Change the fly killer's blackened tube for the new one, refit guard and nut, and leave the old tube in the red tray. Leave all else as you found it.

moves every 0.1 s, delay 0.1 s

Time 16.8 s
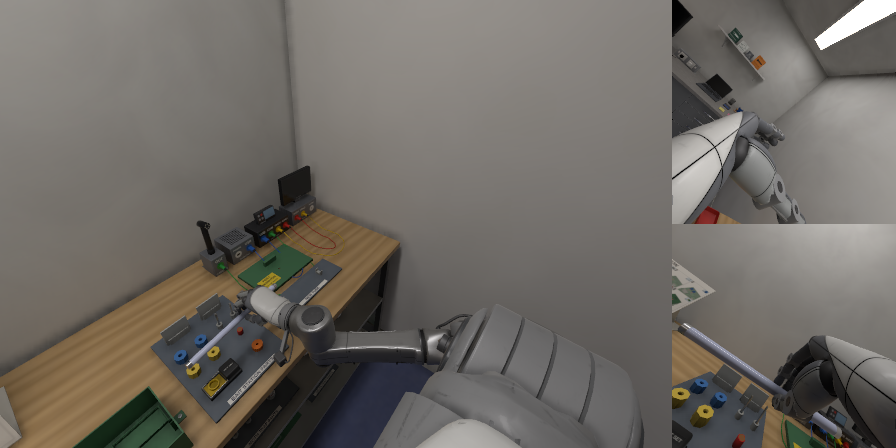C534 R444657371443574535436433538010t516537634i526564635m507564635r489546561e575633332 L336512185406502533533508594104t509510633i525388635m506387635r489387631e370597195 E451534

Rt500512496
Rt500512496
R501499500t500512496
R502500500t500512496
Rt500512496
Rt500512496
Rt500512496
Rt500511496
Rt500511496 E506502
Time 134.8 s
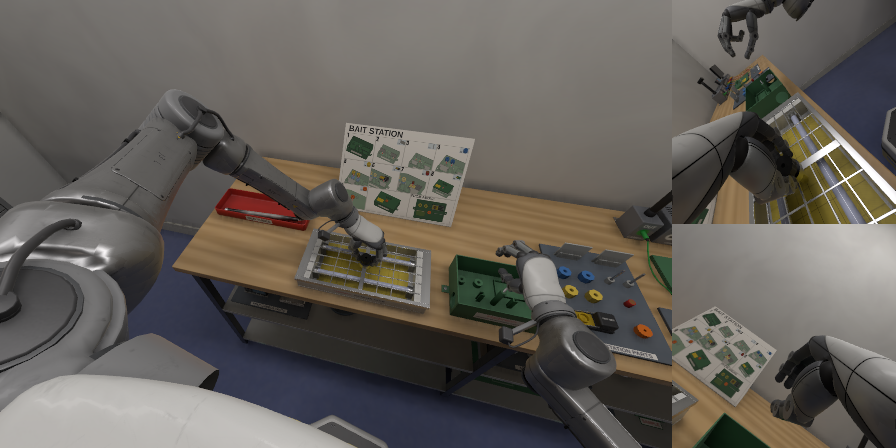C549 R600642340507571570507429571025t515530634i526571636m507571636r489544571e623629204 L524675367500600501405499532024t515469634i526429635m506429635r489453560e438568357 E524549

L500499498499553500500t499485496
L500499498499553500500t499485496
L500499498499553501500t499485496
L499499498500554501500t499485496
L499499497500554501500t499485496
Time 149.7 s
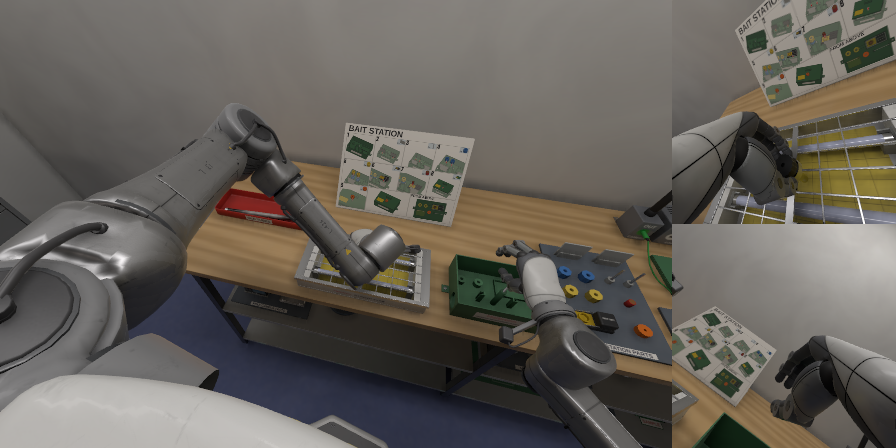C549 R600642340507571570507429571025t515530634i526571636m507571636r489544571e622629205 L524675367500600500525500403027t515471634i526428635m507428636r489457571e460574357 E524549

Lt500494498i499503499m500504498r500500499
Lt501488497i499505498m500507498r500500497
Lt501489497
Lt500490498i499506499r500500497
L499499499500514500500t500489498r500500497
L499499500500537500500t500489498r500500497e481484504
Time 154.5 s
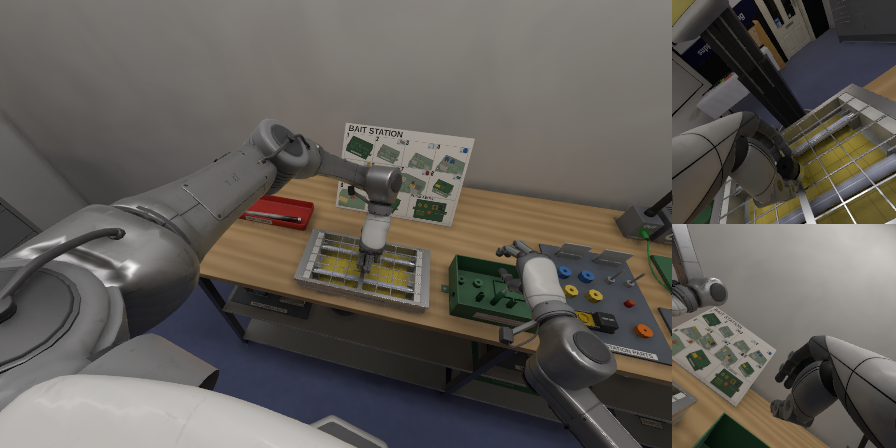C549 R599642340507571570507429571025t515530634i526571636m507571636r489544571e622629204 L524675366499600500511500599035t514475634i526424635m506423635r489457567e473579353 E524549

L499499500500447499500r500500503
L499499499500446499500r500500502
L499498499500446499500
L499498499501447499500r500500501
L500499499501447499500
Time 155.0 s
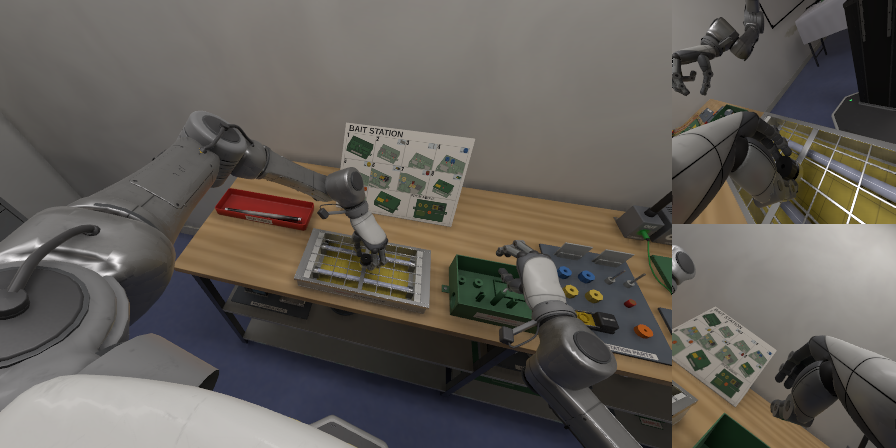C549 R600642340507571570507429571025t515530634i526571636m507571636r489544571e623629204 L524675366498600500423499564035t514475634i526424635m506423635r489457571e446577356 E524549

L500499499500446499500
L501498498500446499500
L502498498501447499500
L500498499501461499500e522471507
L499499500501481500500
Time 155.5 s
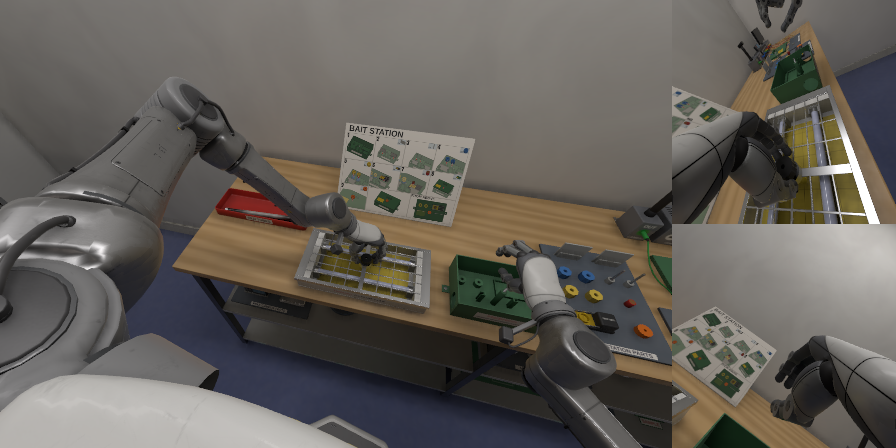C549 R600642340507571570507429571025t515530634i526571636m507571636r489544571e623629205 L525674366500600499404500474035t514475634i526424635m506423635r489457571e439564358 E524549

L499499499
hold
Lt500501500
Lt500497500i500503500m500504500
Lt501496500i500504500m500505500
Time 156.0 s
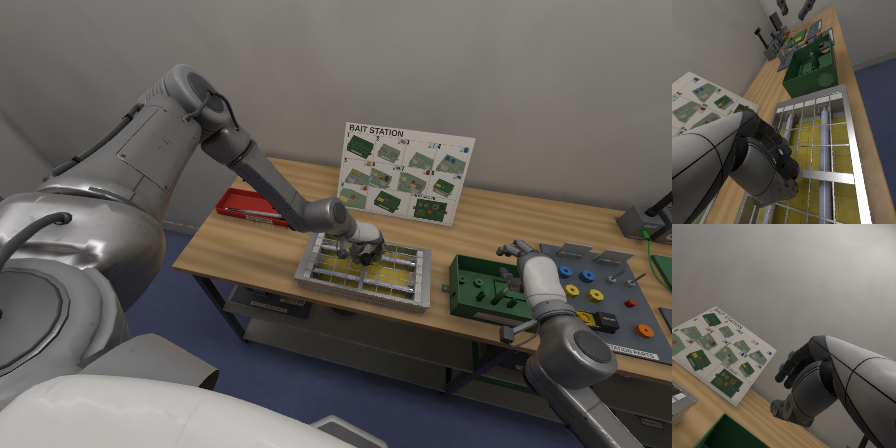C549 R600641340507571570507429571025t515530634i526571636m507571636r489544571e623629205 L524674366500600500406500465035t514475634i526424635m506423635r489457571e442559358 E524549

Li500504500
Lt500497500i500504500m500505500
Lt500502500i500504500m501500500
Li500504500
Lt500497500i499501500m500503499
Lt501490498i499504499m499506498r500500497
Lt501484497i499506498m499509497
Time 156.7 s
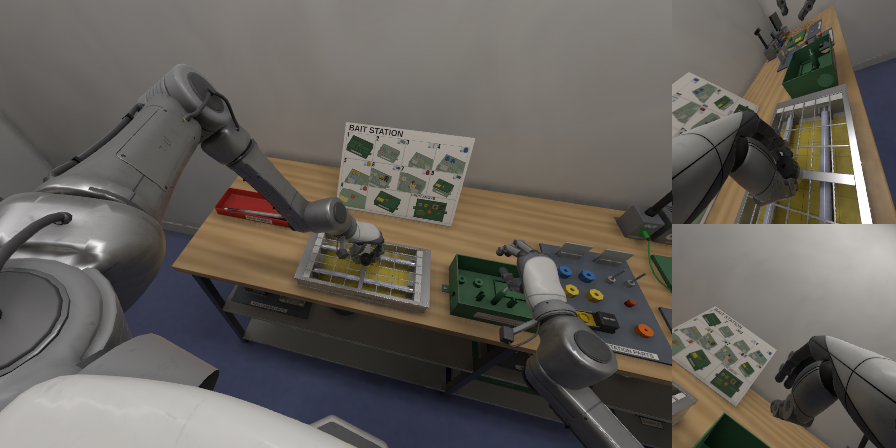C549 R600641340507571570507429571025t515530634i526571636m507571636r489544571e623629205 L524674367500600500406500465027t515472634i526429636m507428635r489457571e442559358 E524549

Lt501489497i499505498m500506498r500500497
Lt500489498i499506498m500507498r500500497
Lt500490498r500500497
L500499498500515499500t500490498r500500497
L500499498500537499500t500490498r500499497
L498499500500552500500t500488497i500504499r500499497e482541491
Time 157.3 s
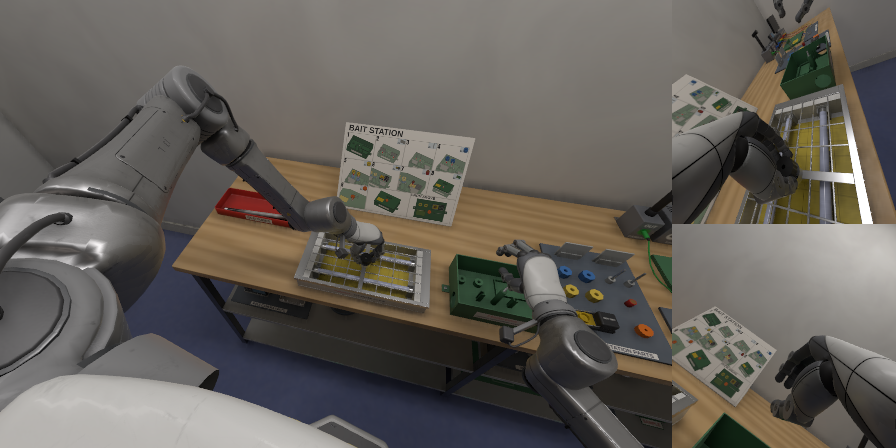C549 R599641340507571570507429571025t515530634i526571636m507571636r489544571e622629205 L524674366500600500404500472025t515471634i525431635m506429635r489457566e439562358 E524549

L497499501500556499500t501485496i500504499r500499497
L499500501500556499500t500485496i499506499m500508497r500499497
L500500500500556499500t500484495i499507498m500510496
L501499499499557500500t500485496i498508498r500499498
L500499498499557500500t500487496m501508497r500498499
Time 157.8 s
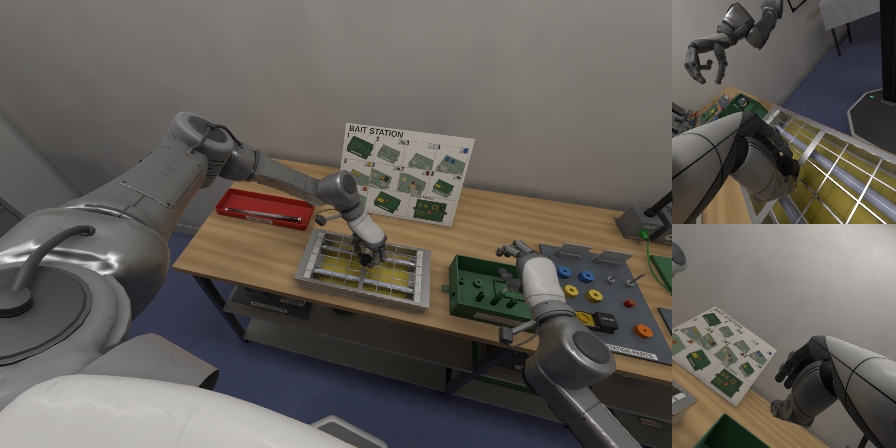C549 R600642340507571570507429571025t515530634i526571636m507571636r489544571e622629205 L524675367500600501425500566023t515469634i526430635m506430635r489455561e443578356 E524549

L500499498500557500500t500486496i499509497
L499499497500557501500t500485496
L497499497501557501500t499484496m501505498
L499499498501557501500t499484496i499508498m500506498
L498499498501557501500t500483495
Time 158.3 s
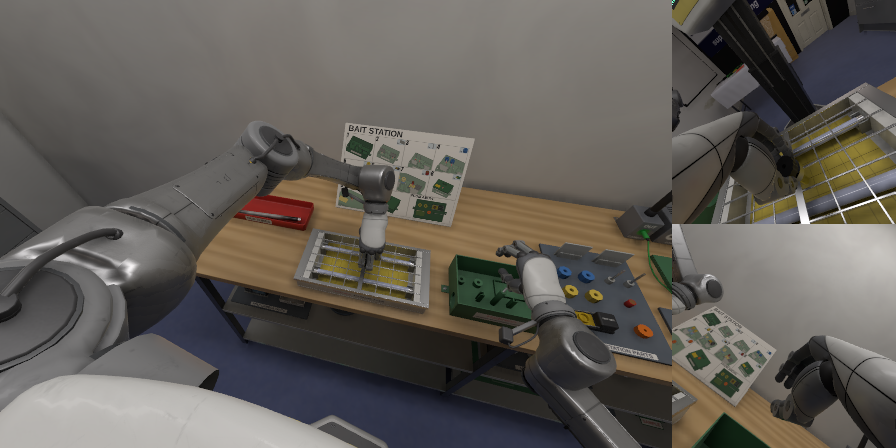C549 R599642340507571570507429571025t515530634i526571636m507571636r489544571e622629204 L524675366502600500519500598024t515471634i526430635m506431635r489453560e471580353 E524549

L498499499501557501500t500483495e541484491
L499499498501557501500t499483495
L498499499501557501500t499482495m501504499
L497499501501557500500t499483495i499510497m501502499
L497499502501557500500t499484495
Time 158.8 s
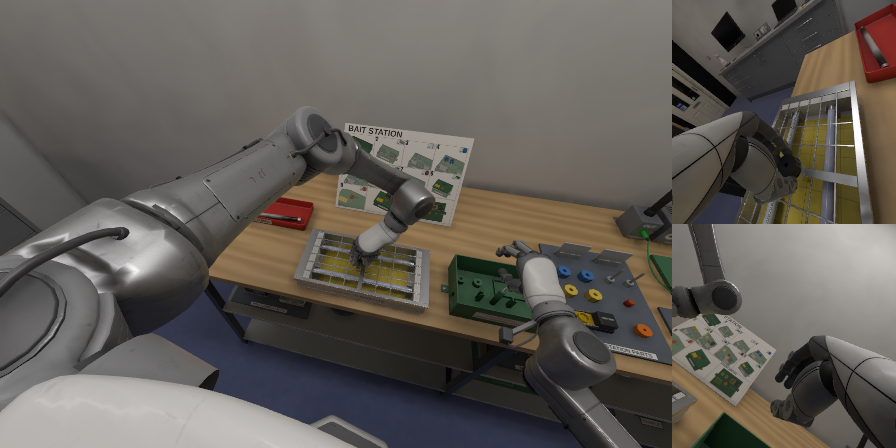C549 R599642340507571570507429570025t515530634i526571636m507571636r489544571e621629205 L524675366500600500595500532023t515470634i526429635m506434634r489453560e489571351 E524549

L497499502501543500500t499484495
L498499504501520500500t498484496i499512497m501499501
L499499504500505500500t498484496
Lt498484495i499510497
L499499500500500500500t498483495
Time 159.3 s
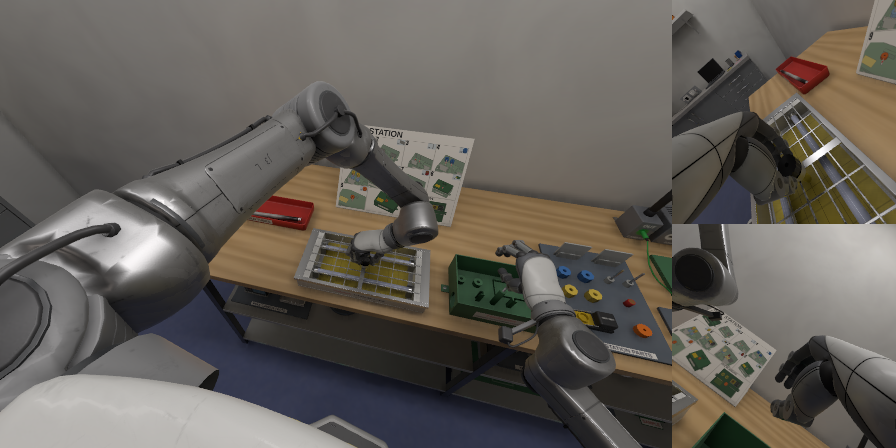C549 R599642341507571570507429571025t515530634i526571636m507571636r489544571e622629205 L524675366499600499596500473022t515470634i526430635m507434634r489453560e493562351 E524549

Lt498483495m500501499
Lt498483495
Lt498483495
Lt498483496
L499499499500500500500t498483496
Lt498483495
Lt498484495
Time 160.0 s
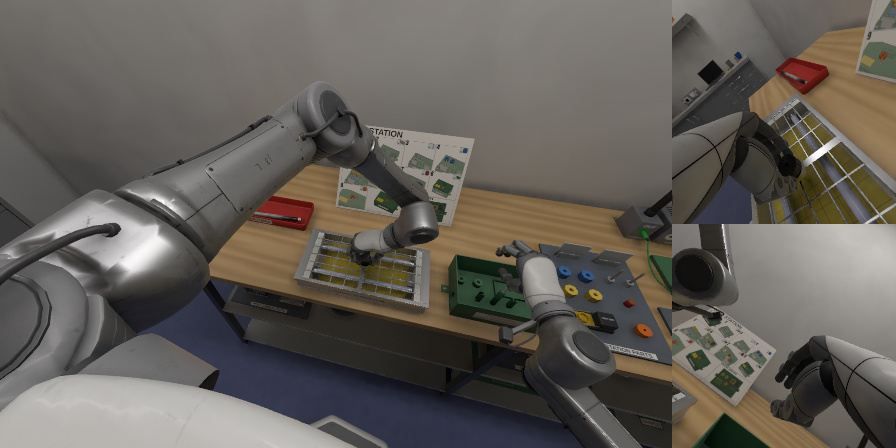C549 R599642341507571570507429570025t515530634i526571636m507571636r489544571e622629205 L524675366499600499596501472022t515470634i526429635m506434634r489453560e493562350 E524549

L498499500t498484495
L498499499500500500500t497484495
Lt497484495
Lt497484495m500501500
Lt497484495
L499499500t498488497i499508498
L499499501501499499500t499496499i499503500m500501500
L499499502502498498500t500501500i500499500m500500499
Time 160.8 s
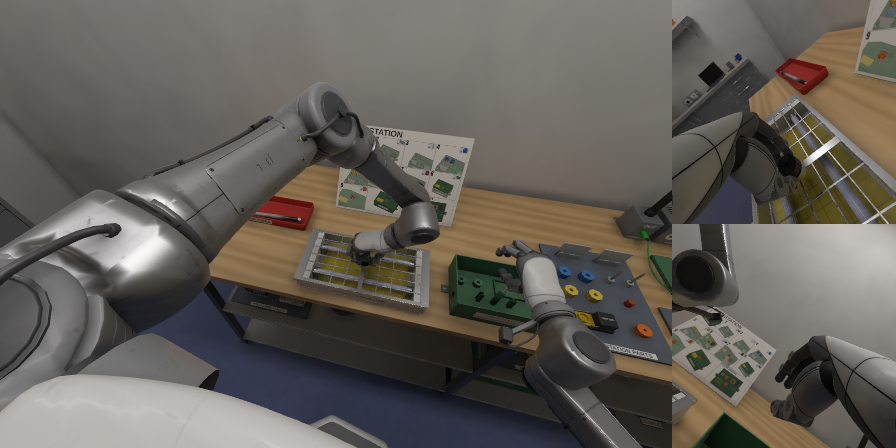C549 R599642340507571570507429570025t515530634i526571636m507571636r489544571e622629205 L524675366498600499596502472023t515470634i526429635m506433634r489453560e493562350 E524549

Lm500499500
Li500499500m500498500
L499499501500500499500t500500499i500498500m500498500
Lt500502500i500496500m500496500
Lt499505500i500493500m500490500r500502503
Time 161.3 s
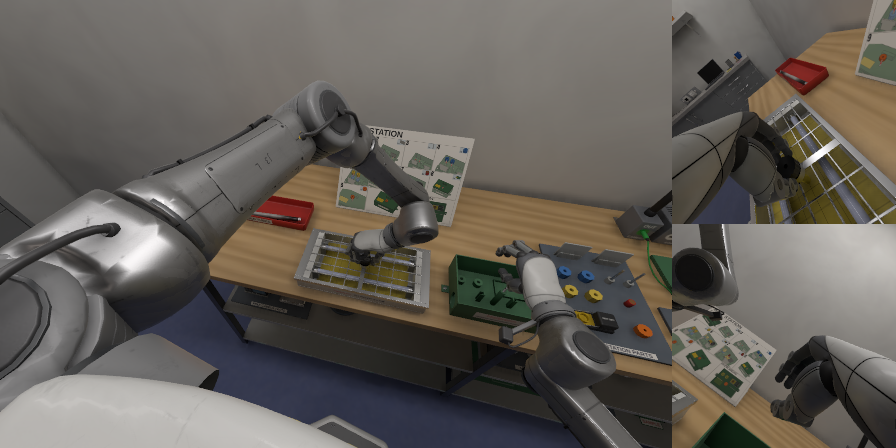C549 R599642341507571570507429571025t515530634i526571636m507571636r489544571e622629205 L524674366499600500596501473028t515473634i526427635m506431634r489453560e493562350 E524549

Lt498510500i500491500m500485501r500503507
Lm500489501r500503507
Lt499504500r500502507
hold
Lr500500503
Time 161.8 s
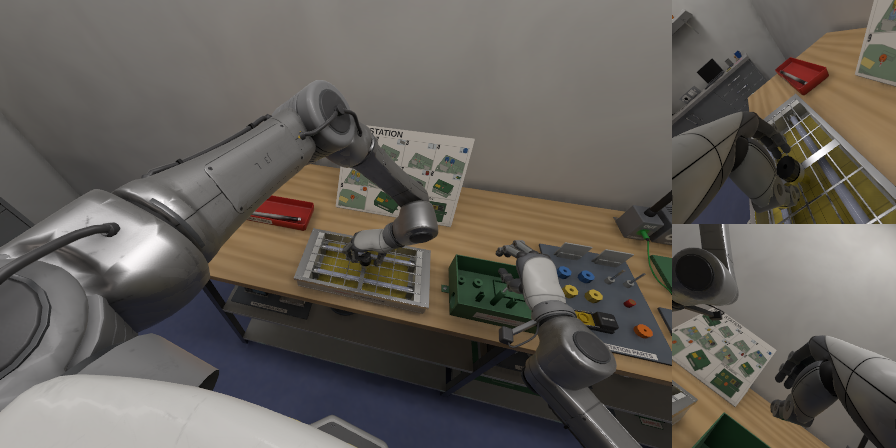C549 R599642340507571570507429571025t515530634i526571636m507571636r489544571e622629205 L524674366500600500596500473049t513483634i526418635m506417635r489457569e493562350 E524549

hold
L499498499r500500501
L499490499r500500501
L498482499
L497479497
L495481495
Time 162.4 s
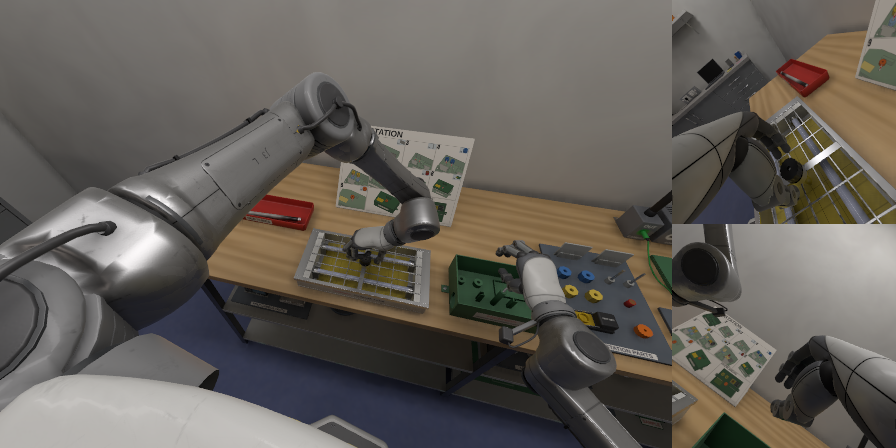C549 R599642340507571570507429571025t515530634i526571636m507571636r489544571e622629204 L524671366500600500596500473048t513482634i526418635m506417635r489457571e492558351 E524549

L496488496
hold
L499499500
hold
L499499499500496500500t500498500i500502500m500502500
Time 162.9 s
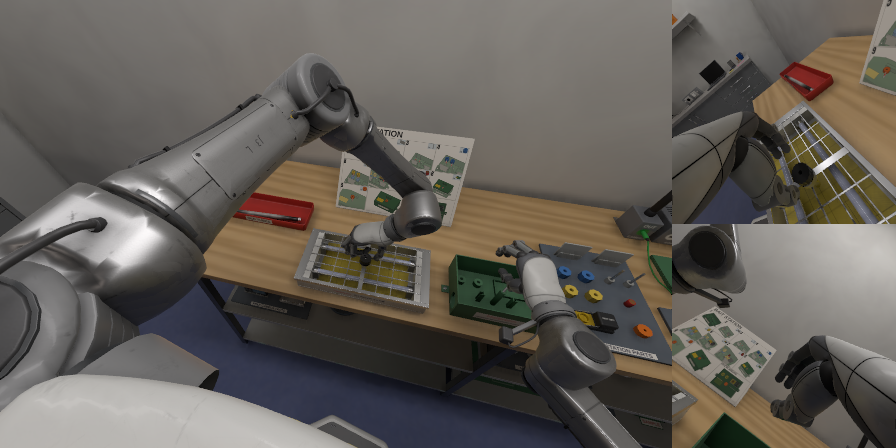C549 R599642340507571570507429571025t515530634i526571636m507571636r489544571e622629205 L523666365500600500596500473048t513482634i526418635m506417635r489457571e491554352 E524549

L499499499500479500500t501495500i500505500m500505500
L498499500500462500500
L498500500500453500500t501496500i500504500m500505500
L498500500500451500500t500499500i500501500m500501500
L499500499500451500500t500493499i499503499m500503499r500500499
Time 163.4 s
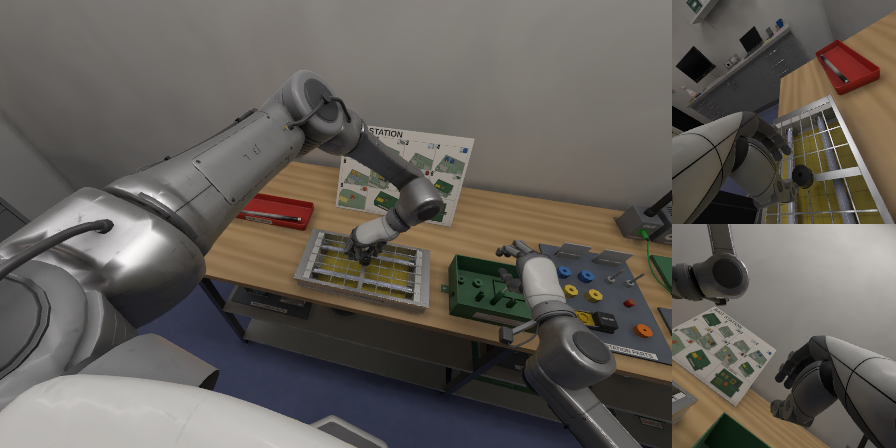C549 R599642340507571570507429571025t515530634i526571636m507571636r489544571e622629205 L523665365500600500598500521039t514477634i526422635m506422635r489457571e488561353 E524549

L499499499500452500500t500499500i500501500m501500500r500500501
L498499499500451500500t500497500i500502500m500502500r500500499
L498499499500451500500t500493499i500505500m500505499r500500497
L498500500500451499500t500501500i500499500m500500501r500499500e466510507
L498500500500451499500m500498500r500500501
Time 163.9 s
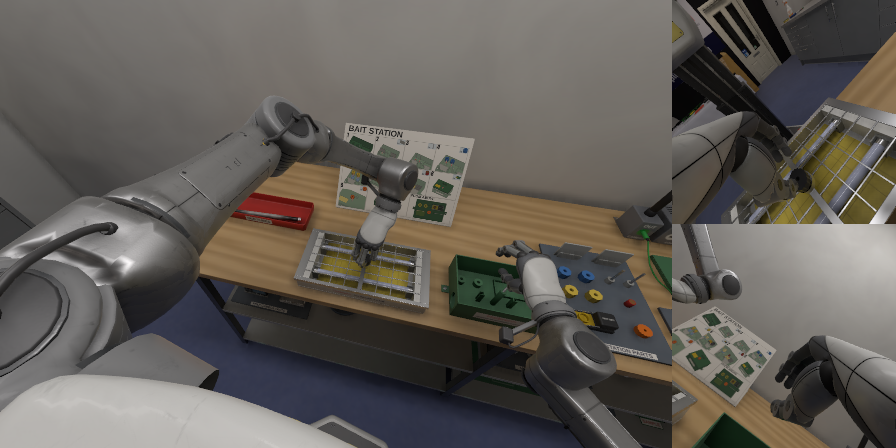C549 R599642340507571570507429571025t515530634i526571636m507571636r489544571e622629204 L523665365499600500543500590031t515473634i526426635m507425635r489457570e475570355 E524549

L498499499500451500500t499505501m500497501
L499499498500451500500
L499499498501451499500
L499499499501451499500
L499499499500451499500
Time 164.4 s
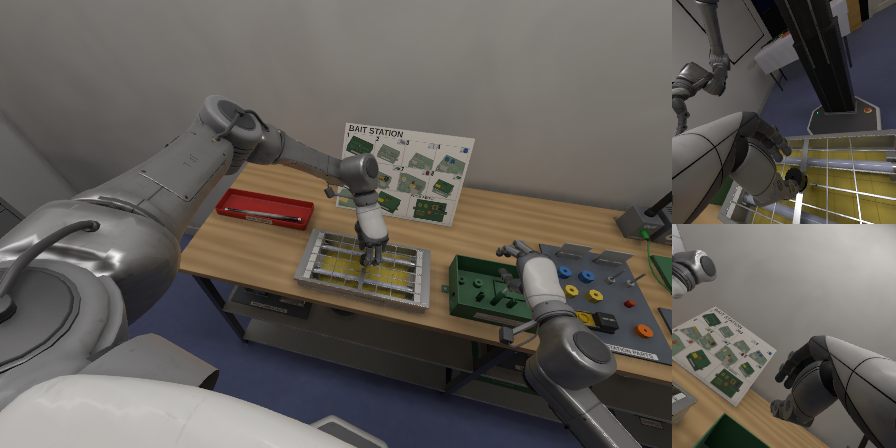C549 R599642340507571570507429571025t515530634i526571636m507571636r489544571e622629204 L523666365498600500455499589036t514475634i526423635m507424635r489457571e451571358 E524549

L499500499500454499500e463492497
L501505500501471499500
L502511501501489499500
L502515501
L502514502
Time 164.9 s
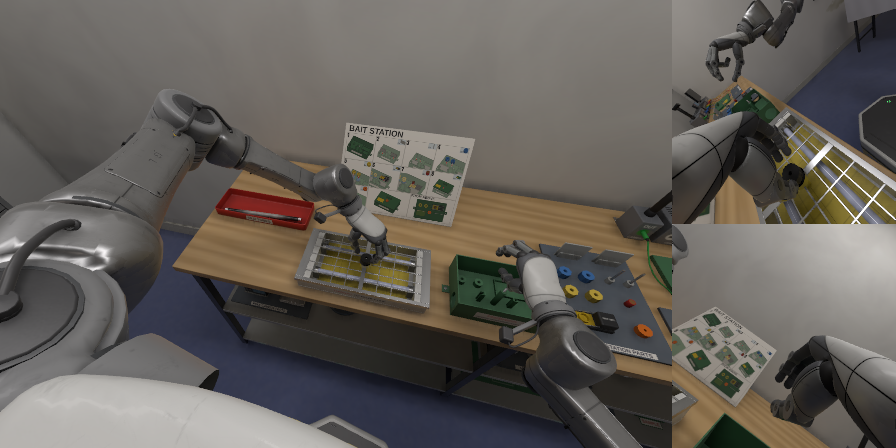C549 R600642341507571570507429571025t515530634i526571636m507571636r489544571e623629205 L524668366499600500411499546036t514475634i526423635m507424635r489457571e437569357 E524549

L501512500
L500509499
hold
hold
hold
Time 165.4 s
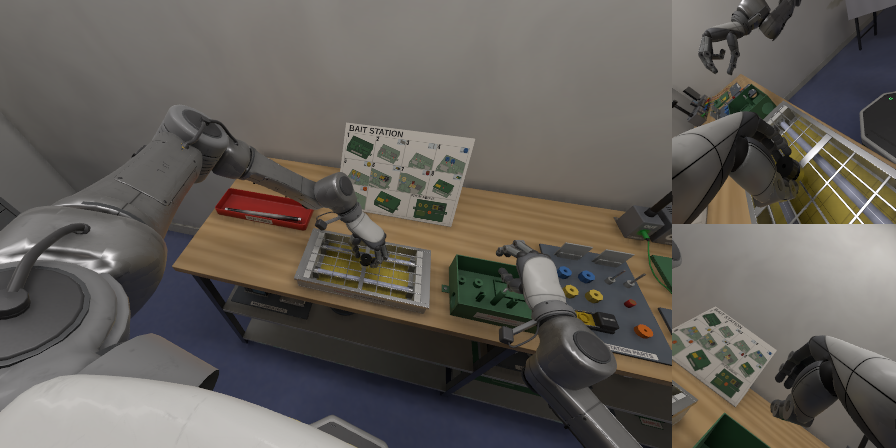C549 R600642340507571570507429571025t515530634i526571636m507571636r489544571e623629205 L524674367500600500411500546036t514475634i526423635m507424635r489457571e439574356 E524549

hold
Lt500497500i500501500m500502500
Lt501494500i500504500m500505500
Lt501494500m500505500
Lt501495500i500504500m500505500
Lt500501500i500504500m500506500
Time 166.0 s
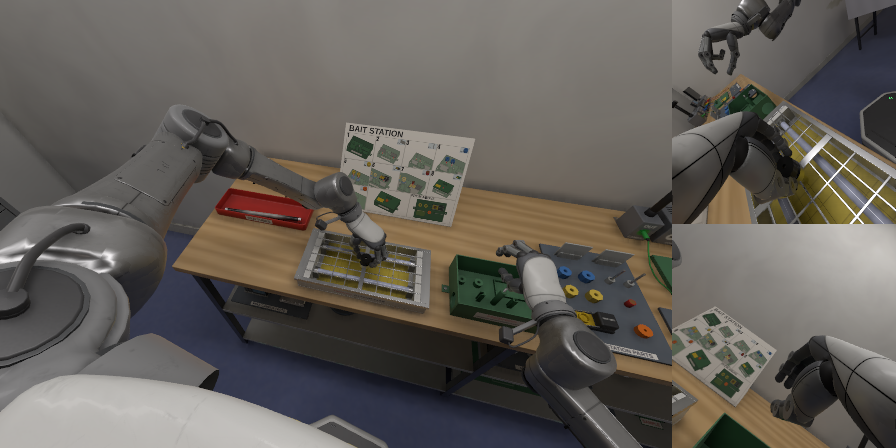C549 R600642340507571570507429571025t515530634i526571636m507571636r489544571e622629205 L524674367500600500411500546028t515471634i526427635m507428636r489457571e439574356 E524549

Li500504500m500501499
Li500505500m500500499
L499500499t501496499i500501500m500503499
Lt501489498i499503499m500507498r500500498
Lt501486497i499505498m500509498r500500497
Lt501487497r500500497
L499499499t501488497r500500497
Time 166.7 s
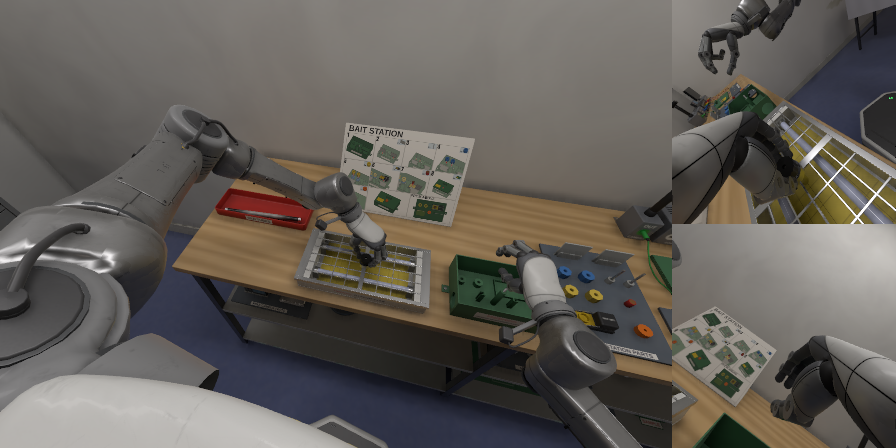C549 R600642340507571570507429571025t515530634i526571636m507571636r489544571e622629205 L524674367500600500411500546025t515471634i526430635m507430636r489456570e439574356 E524549

Lt501488497r500500497
Lt501488497r500500497
L499499499500504500500t501488497m500508497r500500497
L499499499500523500500t501488497r500499497
L499500499500544500500t500488497r500499497
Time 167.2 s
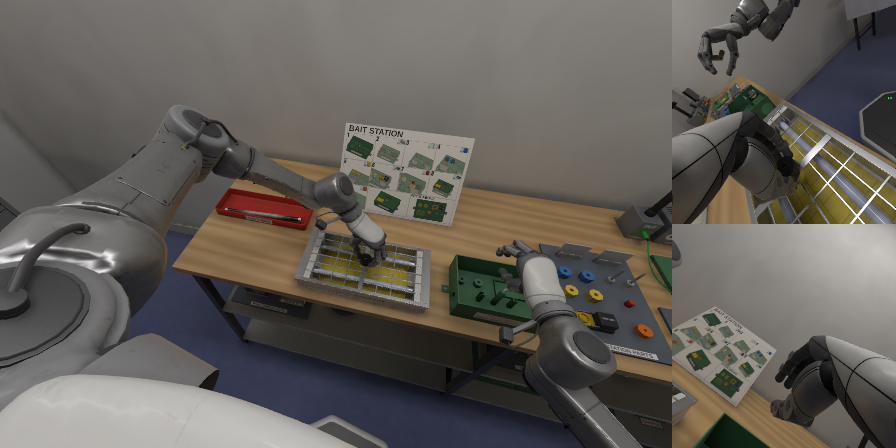C549 R600642340507571570507429571025t515530634i526571636m507571636r489544571e622629205 L524674367500600500412500548024t515470634i526430635m507430636r489456565e439574356 E524549

L499500499500555500500t501487497i499506499m500509497r500499497
L499500497500556500500t501485496i499509498r500499498
L497499497500557500500t501484495i499510497
L497499497500557501500t501483495m500507497r500498499
L495499498500557502500t501483496
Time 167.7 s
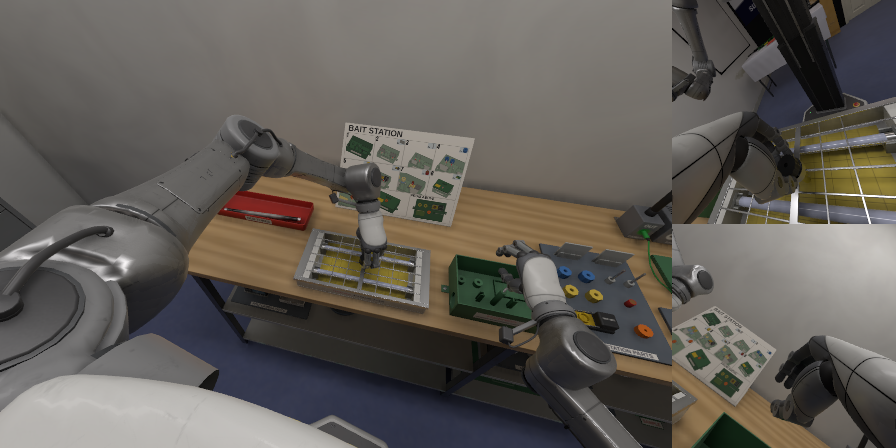C549 R599642340507571570507429571025t515530634i526571636m507571636r489544571e622629204 L525674366502600500486500599022t515470634i526429635m506434635r489455561e463579355 E524549

L494499498501557502500t500483496i499511497m501502499
L493498500501557501500t500483495i498512497
L494499501501557501500t500482495e535483491
L493499503501557501500t500482495e530476493
L493499504501557500500t500483495i499513496
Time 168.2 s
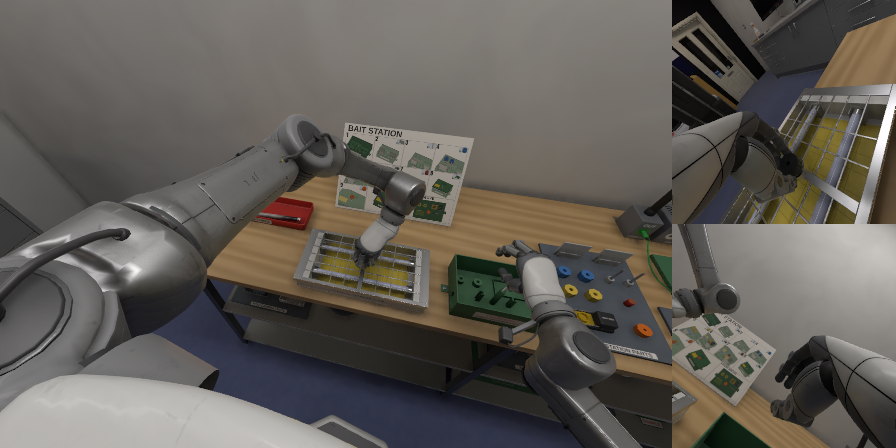C549 R599642340507571570507429570025t515530634i526571636m507571636r489544571e621629205 L525674366501600499578500562019t515469634i525428635m506438633r489453560e485574351 E524549

L494499504501557500500t500483495
L495499506502554500500t500483495i500511497m501497501
L497499507502534500500t499484495i499515496m501495502
L498499506501513500500t499484496i500513497
Lt499484495i500512497
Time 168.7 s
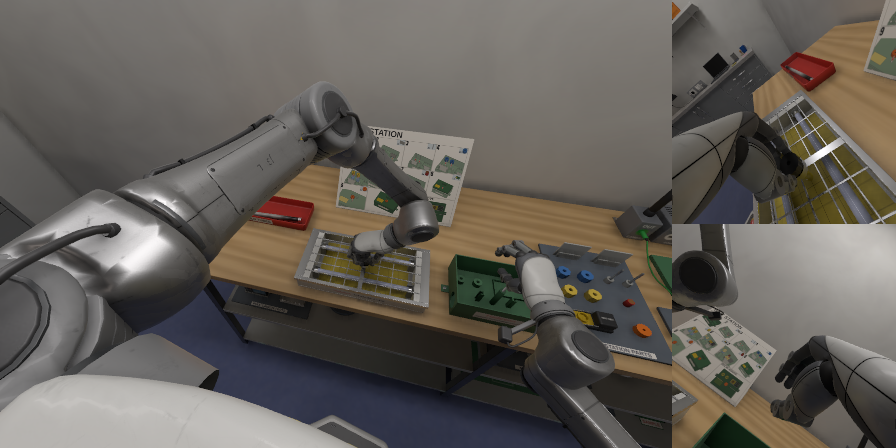C549 R599642341507571570507429570025t515530634i526571636m507571636r489544571e622630206 L524675366500600499597500476018t516468634i525428635m506439633r489453560e494562351 E524549

Lt499484495i500511497
L499500500500500500500t499483495
Lt498484495
Lt498484495i499514496
Lt498485496i499513497m500499501
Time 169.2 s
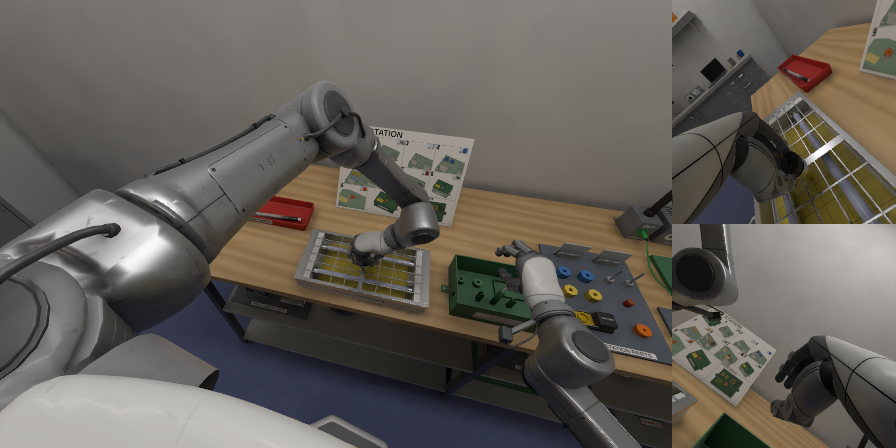C549 R599642341507571570507429571025t515530634i526571636m507571636r489544571e622629205 L524675365499600498597501475019t516467634i525428636m507438633r489453560e494561350 E524549

Lt498485496
L499499499500500500500t498485496
Lt497485495i499513496
Lt497485495i499514495
Lt497486496i499514496m500505498
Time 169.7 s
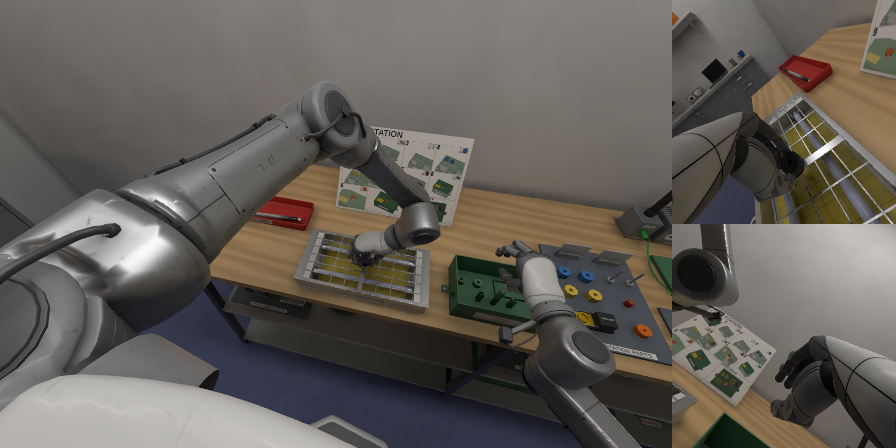C549 R599642341507571570507429571025t515530634i526571636m507571636r489544571e622629205 L524675364498600498597501475019t516467634i525428636m507437634r489453560e495561349 E524549

L499499499500500500500t497487496i499513496m500504497
Lt497486496
Lt497486496m500501499
Lt497486496i499514496m500499501
Lt497488497i499512497
Lt499495499i499505499m499500500
L499499500t500501500i499500500m500501499
Li500499500m500500499
Lt500501500m501499500
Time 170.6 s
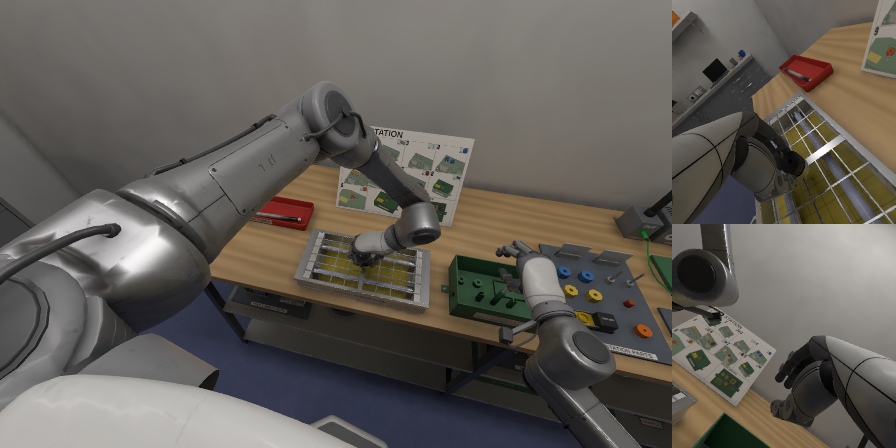C549 R599642340507571570507429571025t515530634i526571636m507571636r489544571e622629205 L524675364498600498597501475019t515468634i526427636m506440632r489453560e495561349 E524549

Lt500501500i500499500m500498500
Lt500502500i500498500m500497500
Lt499506500i500494500m500490501r500501502
Lt499509500i500492499m500481502r500502505
Lt498511500i500491499m500482502r500501506
Lt499507500i500495500m500488502r500501506
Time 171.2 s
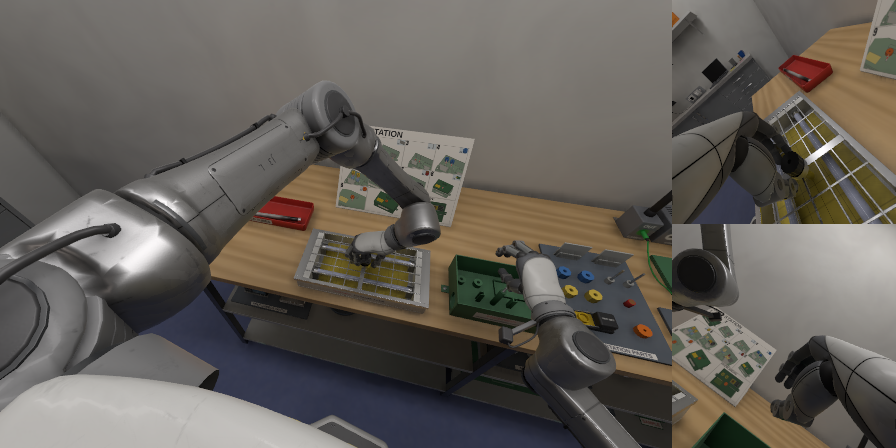C549 R599642340507571570507429571025t515530634i526571636m507571636r489544571e622629205 L524675364498600498597501475037t514476634i526419635m507425634r489455564e495561349 E524549

Lt499504500i500499500r500501505
Lr500502504
Lr500501503
L499498499
L498487503502501498500
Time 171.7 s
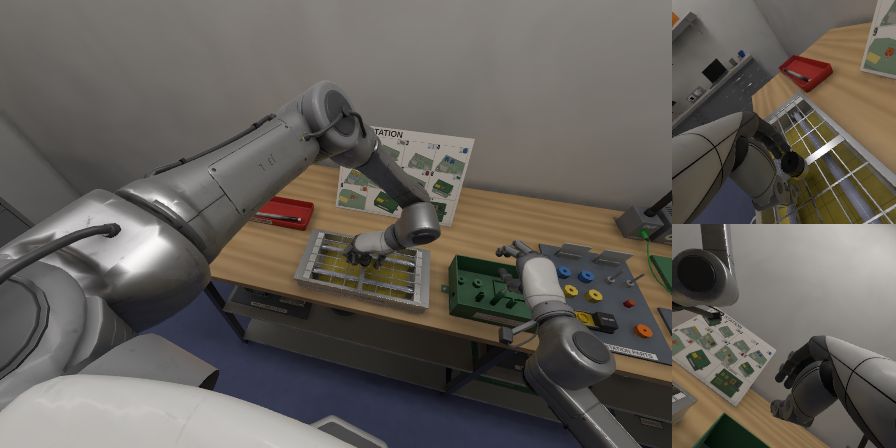C549 R599642340507571570507429571025t515530634i526571636m507571636r489544571e622629205 L524675364498600498597501475048t513481634i526417635m507417635r489457571e495561349 E524549

L498472507502502498500
L494462506503502496500
L487459501504502494500
L477462499507504491500
L469470497509505487500e463459508
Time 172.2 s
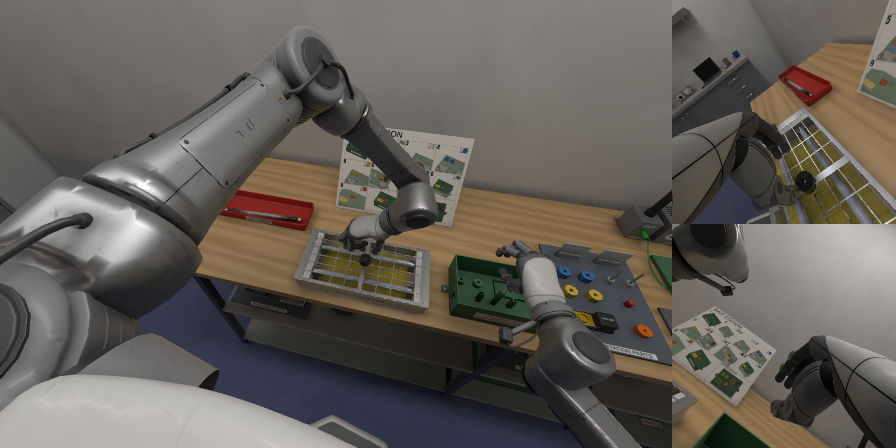C549 R599642340507571570507429570025t515530634i526571636m507571636r489544571e622629204 L521658366506600504596495471048t513481634i526417635m507417635r489456571e488546352 E524549

L466476496509505485500e452469509
L466477497509505485500e451473506
L466477498509506485500e452473502
L467478497508506485500e449480500
L472482496507504486500e445491501
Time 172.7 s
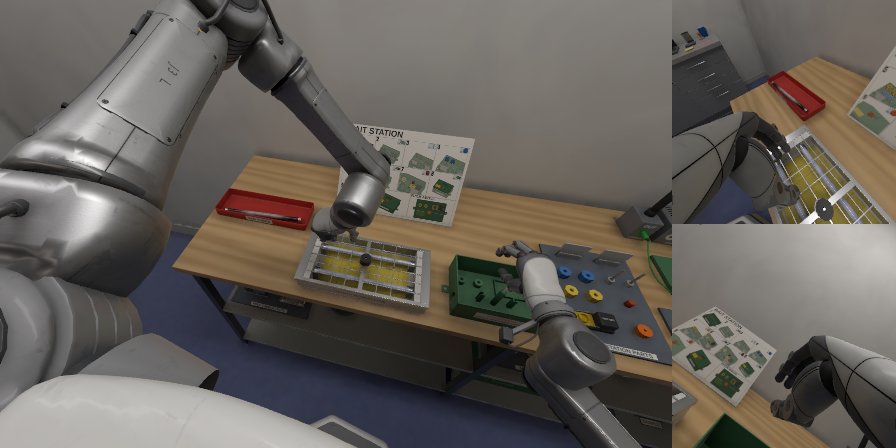C549 R600642340506571570507429571025t515530634i526571636m507571636r489544571e622629204 L505645366535592519587475458048t513481634i526417635m507417635r489456571e465527355 E524549

L478486497505503489500e455498499
L487492499503502494500e476499498
L496497499e493500499
L500499499
hold
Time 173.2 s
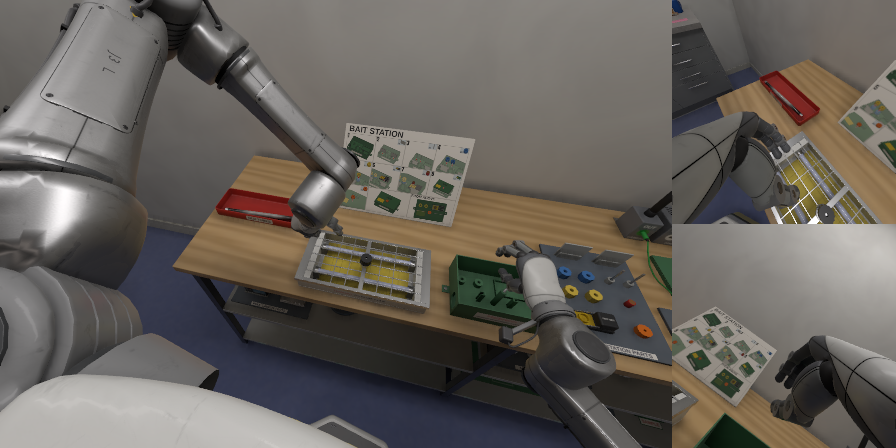C549 R600642341507571570507429571025t515530634i526571636m507571636r489544571e623629205 L498640365548585523582466453048t513481634i526417635m507417635r489456571e446523355 E524549

hold
hold
hold
hold
hold
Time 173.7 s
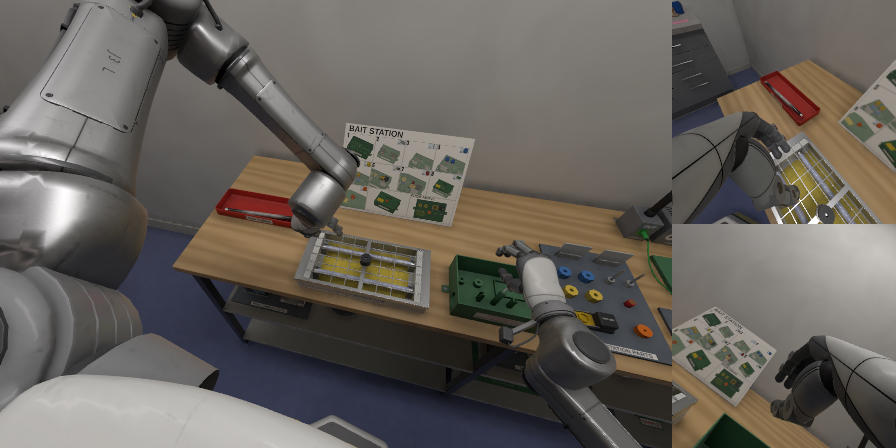C549 R600642340507571570507429571025t515530634i526571636m507571636r489544571e622629205 L498640365548585523582467453048t513481634i526417635m507417635r489456571e446523355 E524549

hold
hold
hold
hold
hold
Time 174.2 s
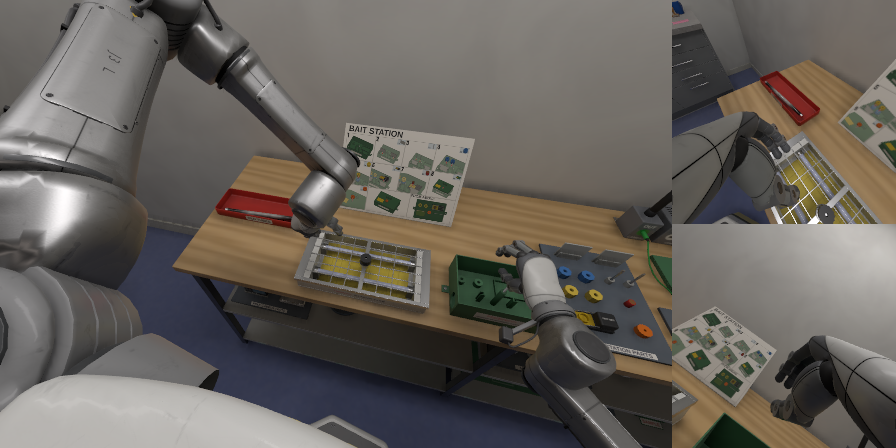C549 R600642340507571570507429571025t515530634i526571636m507571636r489544571e622629205 L498640365548585523582467453048t513481634i526417635m507417635r489456571e446523355 E524549

hold
hold
hold
hold
hold
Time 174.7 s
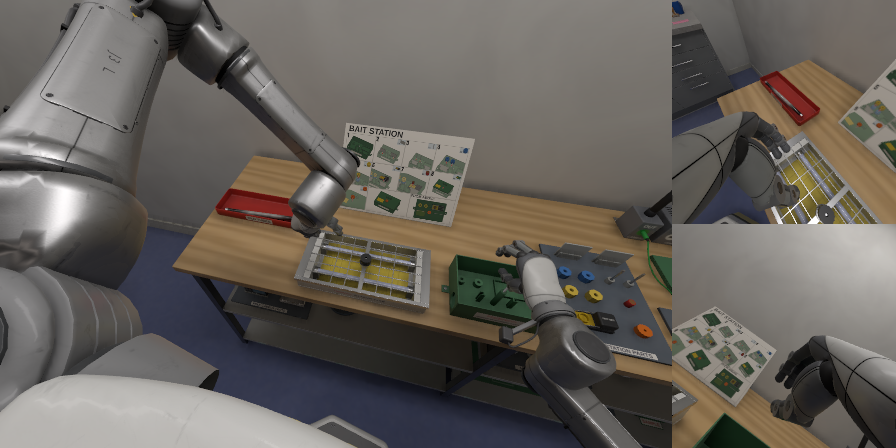C549 R600642340507571570507429571025t515530634i526571636m507571636r489544571e622629205 L498640365548585523582467453048t513481634i526417635m507417635r489456571e446523355 E524549

done
